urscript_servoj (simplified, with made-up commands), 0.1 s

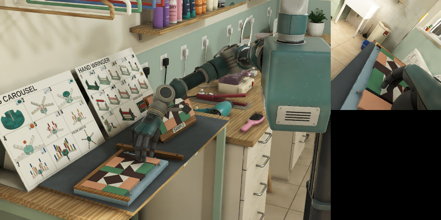R joints 47 68 -72 107 112 -33 -59, 456 -153 930, 10 23 -97, 34 91 25, 50, tips 15 11 124, 24 76 126, 7 76 125, -10 40 66, -21 39 60. Torso joints 788. Base. Camera 245 1249 1609, 10 -93 -34, -99 -11 1
servoj([0.8140, 1.1921, -1.2584, 1.8689, 1.9530, -0.5839, -1.0215])
rq_move(122)
set_thumb([0.015, 0.011, 0.124])
set_index([0.024, 0.076, 0.126])
set_middle([0.007, 0.076, 0.125])
set_ring([-0.010, 0.040, 0.066])
set_little([-0.021, 0.039, 0.060])
set_torso([0.788])
set_base([0.000, 0.000, 0.0000])

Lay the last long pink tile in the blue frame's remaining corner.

servoj([0.8141, 1.1842, -1.2604, 1.8700, 1.9467, -0.5784, -1.0154])
rq_move(129)
set_thumb([0.013, 0.014, 0.124])
set_index([0.024, 0.076, 0.125])
set_base([0.000, 0.000, 0.0003])
